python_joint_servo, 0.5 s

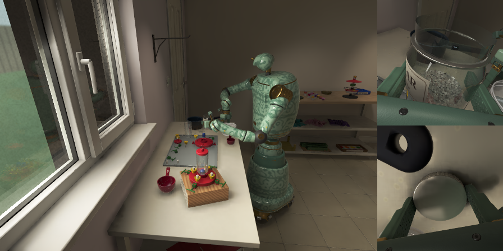R joints 71 41 -90 124 96 -104 -18, 359 -144 815, -1 0 -100, -72 -69 0, 75. L joints 38 21 -22 88 119 -77 136, 546 57 941, 17 -96 -21, -99 -17 -1, 78. Torso joints 294. Base. Camera 754 1588 1525, -4 -93 -37, -100 5 -4
right.servo_j([1.243, 0.722, -1.568, 2.160, 1.671, -1.823, -0.309])
right.gripper.move(0.075)
left.servo_j([0.656, 0.371, -0.391, 1.532, 2.082, -1.349, 2.382])
left.gripper.move(0.078)
torso.move(0.294)
base.move(0.000, 0.000, 0.000)

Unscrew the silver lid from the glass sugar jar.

right.servo_j([1.282, 0.718, -1.568, 2.183, 1.713, -1.848, -0.283])
right.gripper.move(0.088)
left.servo_j([0.656, 0.372, -0.390, 1.534, 2.083, -1.348, 2.382])
left.gripper.move(0.068)
